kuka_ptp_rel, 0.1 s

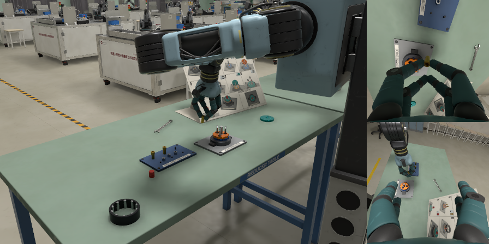R joints 0 65 18 125 -69 74 -141, 418 -217 345, 30 76 -57, 95 -22 21, 112, tips 19 -66 131, 19 66 131, -19 66 131, -19 -66 131. L joints 79 29 -98 117 66 -74 -88, 386 14 126, 16 -14 -98, 99 3 16, 7, tips 18 10 130, 19 -13 131, -19 -5 131, -19 5 131. Torso joints 774. Base. Camera -191 931 525, 55 -75 -37, -81 -59 -1

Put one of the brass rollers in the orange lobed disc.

L: PTP_REL {A1 -0.04, A2 -2.57, A3 0.22, A4 -2.27, A5 3.19, A6 -0.45, A7 -6.59}
L: GRIP(0.0)
